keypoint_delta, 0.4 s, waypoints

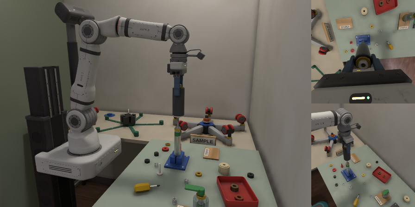R 92 143 864, -1 100 0, -31 0 -95, 50. Camera 465, 0 22 98, 100 1 0

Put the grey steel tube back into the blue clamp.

R498614501497500490503500509
